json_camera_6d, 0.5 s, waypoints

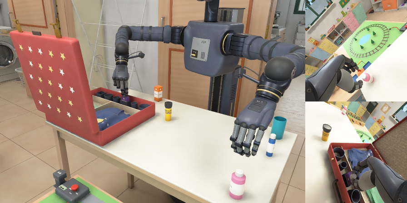R -139 -47 1251, 1 92 38, 2 38 -92, 11, tips 15 32 124, 24 59 126, 6 58 125, -10 43 56, -22 42 51. L 246 120 675, 0 92 38, 75 -26 61, 35, tips 15 -22 124, 21 -72 125, 4 -72 125, -13 -72 121, -28 -74 109. Base. Camera 533, 0 -92 -38
{"right": {"position": [-0.139, -0.047, 1.251], "rotation": [1.000, -0.012, 0.016, 0.019, 0.385, -0.923], "gripper": 0.011, "thumb": [0.015, 0.032, 0.124], "index": [0.024, 0.059, 0.126], "middle": [0.006, 0.058, 0.125], "ring": [-0.010, 0.043, 0.056], "little": [-0.022, 0.042, 0.051]}, "left": {"position": [0.246, 0.120, 0.675], "rotation": [-0.663, -0.285, 0.692, 0.749, -0.256, 0.611], "gripper": 0.035, "thumb": [0.015, -0.022, 0.124], "index": [0.021, -0.072, 0.125], "middle": [0.004, -0.072, 0.125], "ring": [-0.013, -0.072, 0.121], "little": [-0.028, -0.074, 0.109]}, "base": [0.000, 0.000, 0.000]}

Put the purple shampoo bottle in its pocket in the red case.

{"right": {"position": [-0.139, -0.047, 1.251], "rotation": [1.000, -0.012, 0.015, 0.019, 0.385, -0.923], "gripper": 0.019, "thumb": [0.015, 0.028, 0.125], "index": [0.024, 0.064, 0.126], "middle": [0.006, 0.063, 0.125], "ring": [-0.010, 0.043, 0.056], "little": [-0.021, 0.041, 0.052]}, "left": {"position": [0.247, 0.119, 0.675], "rotation": [-0.663, -0.285, 0.693, 0.749, -0.256, 0.611], "gripper": 0.035, "thumb": [0.015, -0.022, 0.124], "index": [0.021, -0.072, 0.125], "middle": [0.004, -0.072, 0.125], "ring": [-0.013, -0.072, 0.121], "little": [-0.028, -0.074, 0.109]}, "base": [0.000, 0.000, -0.001]}
